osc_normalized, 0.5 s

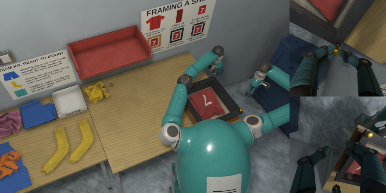R 385 -345 160, -1 1 -100, -69 72 1, 39, tips 0 -29 145, 12 27 146, -12 27 147. L 593 -173 131, 11 -17 -98, 69 72 -5, 6, tips 0 10 142, 12 -13 145, -12 -13 145. Base. Camera -543 450 1491, 58 -7 -81, -11 -99 1

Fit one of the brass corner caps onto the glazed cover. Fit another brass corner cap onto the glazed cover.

[0.000, 0.000, 0.000, 0.000, 0.000, 0.000, 0.38, 0.000, 0.000, 0.000, 0.000, 0.000, 0.000, 0.000, 0.000, 0.000, 0.012, 0.021, -0.092, -0.049, 0.047, 0.000, 1.00, 0.000, 0.000, 0.000, 0.000, 0.000, 0.000, 0.000, 0.000, 0.000, 0.000, 0.000, 0.000]
